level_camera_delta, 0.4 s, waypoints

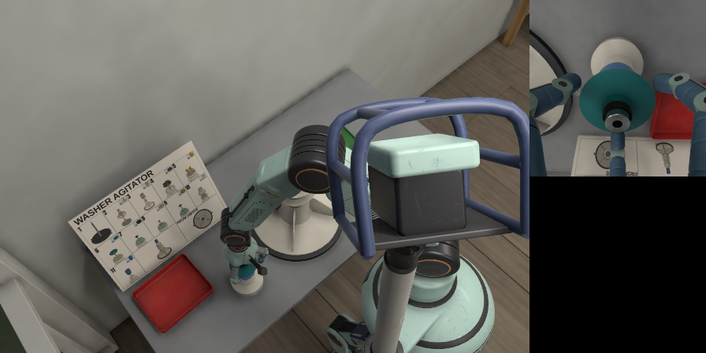R -126 1329 519, -1 100 0, -98 -1 -22, 83, tips 0 -50 147, 43 24 147, -43 25 147. Base. Camera 1463, -4 85 52, 100 5 0

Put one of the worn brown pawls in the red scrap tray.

R500494500501500499509t500495500i504503500m495503500 B499500500
